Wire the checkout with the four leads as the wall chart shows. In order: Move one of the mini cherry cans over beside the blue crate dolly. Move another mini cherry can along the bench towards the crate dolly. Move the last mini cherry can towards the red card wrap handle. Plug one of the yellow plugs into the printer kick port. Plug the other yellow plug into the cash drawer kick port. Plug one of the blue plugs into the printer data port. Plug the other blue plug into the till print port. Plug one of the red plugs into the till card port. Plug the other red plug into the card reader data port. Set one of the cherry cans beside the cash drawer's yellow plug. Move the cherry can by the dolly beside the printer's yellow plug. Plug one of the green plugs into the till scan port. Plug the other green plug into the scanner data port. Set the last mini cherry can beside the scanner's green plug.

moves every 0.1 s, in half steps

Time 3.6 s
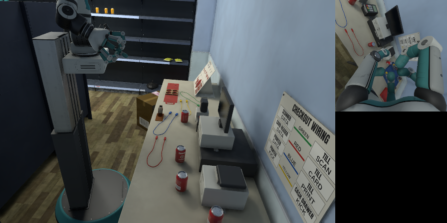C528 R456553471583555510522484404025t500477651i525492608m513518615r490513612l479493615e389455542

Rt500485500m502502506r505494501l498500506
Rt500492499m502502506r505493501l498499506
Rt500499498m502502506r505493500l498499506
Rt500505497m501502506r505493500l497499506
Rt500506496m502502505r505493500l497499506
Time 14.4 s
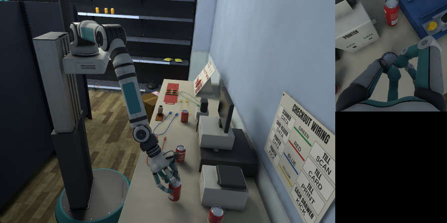C528 R515666399556575466418555487034t500522612i525492608m519524648r516485585l467488649e444535467

R464498449501500498500
R464496449
R464496449
R465496451
R465496451499500502500
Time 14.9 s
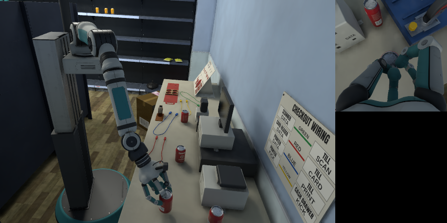C528 R507666386556575466418556487034t500522612i525492608m519524648r516484585l467488649e436540462

R464496449497500503500
R467496449497500503500
R467498452496500505500
R475514464
R482528478
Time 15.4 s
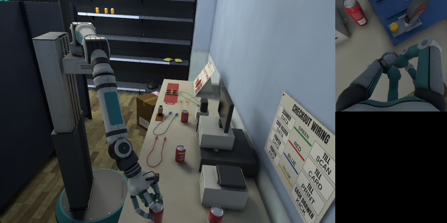C528 R498667371554576465416553486035t500523612i525492608m519524648r516484584l467488649e430548458

R491532492499500502500
R497524500
R500512503
R499506504
hold
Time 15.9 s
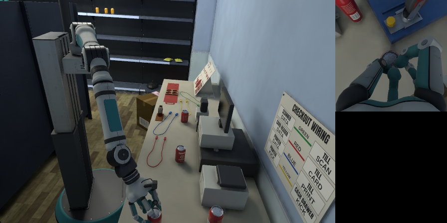C528 R497673370554577465416552485035t500523612i525492608m520523648r516484584l468486649e430555459

hold
Rm505508500l490497500
Rm506509500l488496500
Rm506508499
Rm506510499l488497499
Rm505510499l494500499
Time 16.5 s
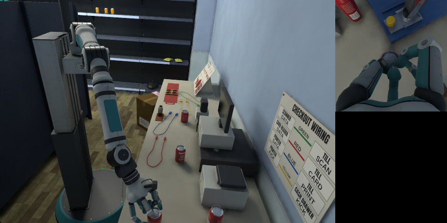C528 R497673370553577465416552485042t500523611i525492608m526532647r516484583l457483648e430555459

Rm503508500l497502499
Rm501504500l500502499
hold
Rl500501499
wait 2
R494482508
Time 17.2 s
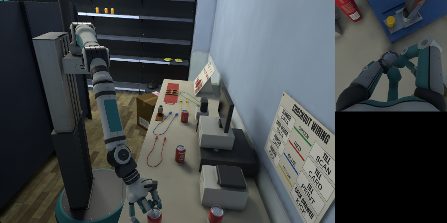C528 R497673370553577464416552485047t500523610i525492608m529539647r516484583l454485647e430555459

R485460511503500500500
R479436516
R477430528503500503500
R485442553504504511500
R493466577508508519500
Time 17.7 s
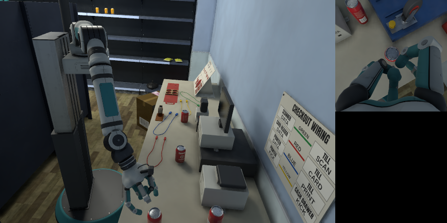C528 R493660374552578466415551487047t500523610i525492608m529539647r516484583l454485647e430534459

R503484591508508522500
R506496593507508524500
R507502599502508523500
R506502603498506522500
R504502596496504517500
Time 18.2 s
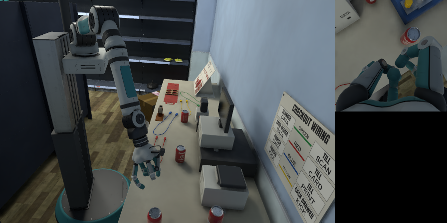C528 R494658401531588465405532496047t500523610i525492608m529539647r516483583l454485647e440518469

R500500578495502512500
R499500564494502508500
R499502561493502505500
R500502578490500502500
R502502598489498501500
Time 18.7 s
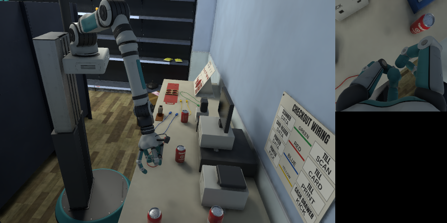C528 R495658417524589460403524496048t500523610i525492608m529539647r516483583l454485647e448512478

R504502605490496497500
R504502605489494494500
R503502603492494488500
R503500603496492483500
R503502603500492482500
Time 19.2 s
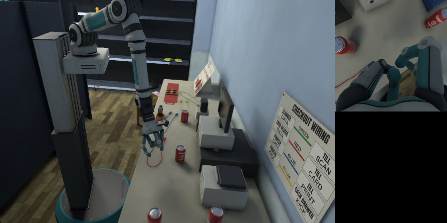C528 R497659448533582454406531488048t500523610i525492608m529539647r516483583l454485647e457508490

R504502602505492478500
R502502595509492476500
R501502584511494478500
R501502565510496482500
R500500544509496486500
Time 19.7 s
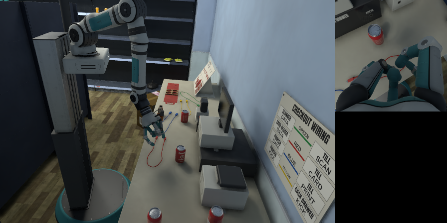C528 R499660472551577461414549485048t500524610i525492608m529539647r516483582l454485647e462510498

R499500523506496492500
hold
hold
hold
hold
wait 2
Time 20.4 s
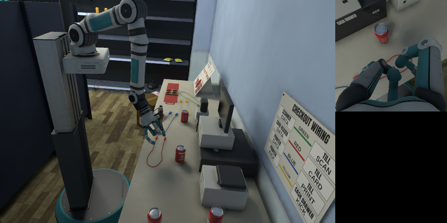C528 R499660475554576464416552485048t500524610i525492608m529539647r516483582l454485647e462510498

hold
R498500499
hold
R497498500
hold
B502500496
B510498483
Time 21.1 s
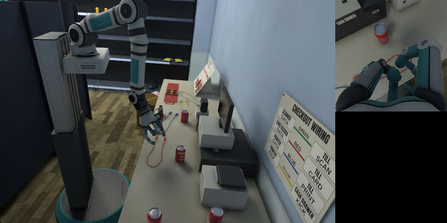C528 R499660474554576464416552486048t500524609i525492608m529539647r516483582l454485647e463510498

B521495466
B531492451
B536490442
B536490441
B532492448
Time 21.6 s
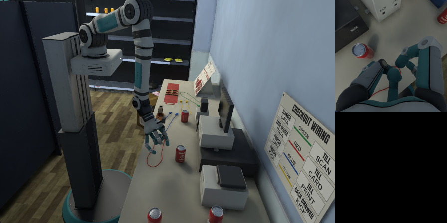C528 R503660451546576455415552501048t500524609i525492608m529539647r516483581l454485647e471510481

B523495462
B511497480
hold
hold
hold
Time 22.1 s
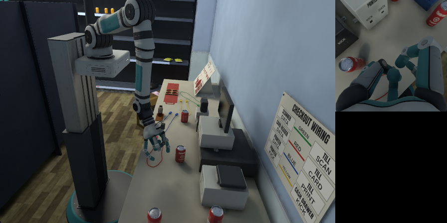C528 R501660441543576452415553507048t500524609i525492608m529539647r516483581l454485647e472510473

hold
hold
hold
hold
hold
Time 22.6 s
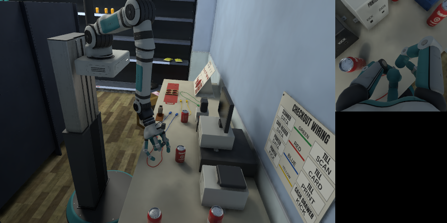C528 R502660441543576452415552507048t500524609i525492608m529539647r516483581l454485647e473510474

R475498511500498500500
R456498526500494500500
R458500548500490500500
R477500569500484500500
R512500580500480500500
